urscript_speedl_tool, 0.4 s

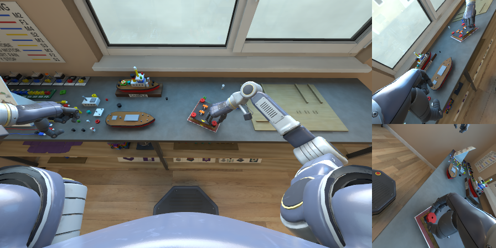R 155 579 380, 0 100 0, -100 0 -3, 23, tips 14 29 124, 24 67 125, 6 67 125, -10 40 61, -21 40 55. L -420 400 241, 1 100 0, -48 0 -88, 21, tips 17 -22 107, 17 -72 108, 6 -43 74, -10 -40 66, -21 -39 60. Base. Head 0 57. Camera 632, 0 84 54, 100 0 0

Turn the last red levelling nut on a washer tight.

speedl(in_tool([0.002, 0.003, 0.002, 0.00, 0.02, 1.93]), a=5) # right
rq_move(234) # right
set_thumb([0.002, -0.003, 0.001]) # right
set_index([0.001, -0.003, 0.000]) # right
set_middle([0.000, 0.000, 0.000]) # right
set_ring([0.000, 0.002, -0.008]) # right
set_little([-0.002, 0.001, -0.006]) # right
speedl(in_tool([0.000, 0.000, 0.000, 0.00, 0.00, 0.00]), a=5) # left
rq_move(200) # left
set_thumb([0.000, 0.000, 0.000]) # left
set_index([0.000, 0.000, 0.000]) # left
set_middle([0.000, 0.000, 0.000]) # left
set_ring([0.000, 0.000, 0.000]) # left
set_little([0.000, 0.000, 0.000]) # left
set_base([0.000, 0.000, 0.000])
set_head([0.00, 0.00])
